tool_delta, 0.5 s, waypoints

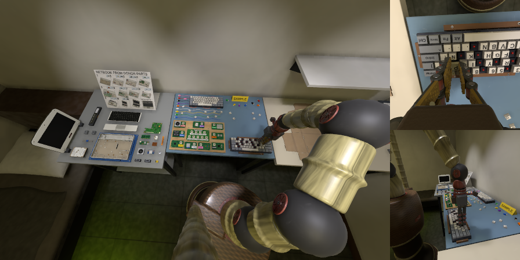R 474 860 342, 0 100 0, -100 0 7, 14. Base. Camera 920, 0 89 45, 100 0 0

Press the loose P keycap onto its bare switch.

R500501508500500500495 B500500500
